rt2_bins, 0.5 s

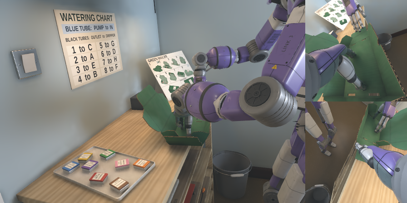R 370 -252 865, -9 -37 -93, 7 92 -38, 30, tips 56 104 74, 27 144 97, 4 153 102, -18 145 97. L 396 68 835, 2 -3 -100, -40 92 -3, 96, tips 15 12 122, 23 -106 124, 6 -106 125, -10 -41 66. Base. Camera 173 869 1241, 39 -87 -30, -92 -37 -11

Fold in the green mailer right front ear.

0 54 126 129 127 132 66 176 128 128 128 128 128 128 128 128 128 128 128 128 128 128 128 128 128 128 0 128 128 128 128 128 128 128 128 128 128 128 128 128 128 128
